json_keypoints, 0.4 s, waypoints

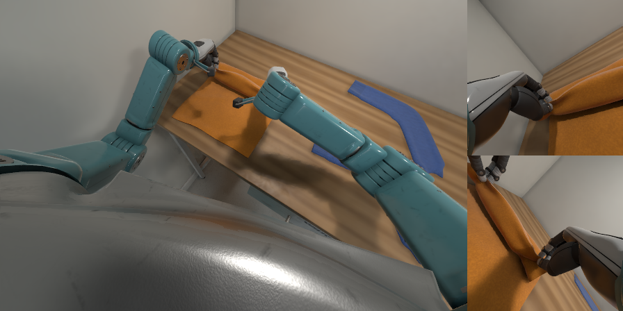R 548 10 905, 33 -10 -94, 94 6 32, 0, tips 16 43 122, 21 59 125, 4 55 124. L 607 234 905, 32 -10 -94, -95 -6 -32, 0, tips 15 -43 122, 21 -58 125, 4 -58 125. Base. Camera 146 18 1285, 39 12 -91, 30 -96 0
{"right": {"points": [509.1, 21.5, 1017.5, 539.0, 9.4, 901.5, 557.9, 10.6, 908.0], "thumb": [16.0, 43.0, 121.7], "index": [20.8, 58.6, 125.2], "middle": [3.9, 55.4, 124.1]}, "left": {"points": [568.1, 245.4, 1018.1, 597.5, 233.2, 902.0, 616.5, 234.4, 908.4], "thumb": [15.2, -42.6, 121.8], "index": [21.2, -57.7, 125.0], "middle": [4.0, -57.7, 124.6]}, "base": [0.0, 0.0, 0.000]}

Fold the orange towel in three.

{"right": {"points": [506.8, 21.8, 1008.3, 536.5, 9.4, 892.2, 555.4, 10.6, 898.7], "thumb": [18.0, 58.0, 115.7], "index": [19.8, 43.6, 119.2], "middle": [4.9, 51.4, 122.1]}, "left": {"points": [565.2, 246.3, 1008.1, 595.1, 234.4, 892.1, 614.3, 235.6, 898.7], "thumb": [17.2, -57.6, 114.7], "index": [20.2, -43.7, 119.0], "middle": [4.0, -51.7, 121.6]}}
